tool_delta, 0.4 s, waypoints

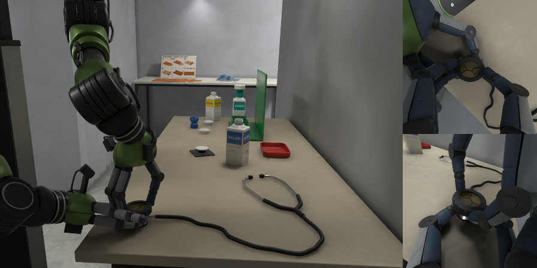R -122 324 593, 94 25 24, 31 -29 -91, 61, tips 0 -22 146, 12 103 128, -12 10 142. L -124 302 595, 0 100 -1, 63 1 78, 46, tips 0 33 145, 12 -30 146, -12 -30 146. Base. Camera 344, 0 25 97, 100 -1 0

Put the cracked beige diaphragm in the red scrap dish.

R500500500500500500485t500513497i500500500m500481490 L498500500499500374486t500487497i500509498m500509499 B500500500
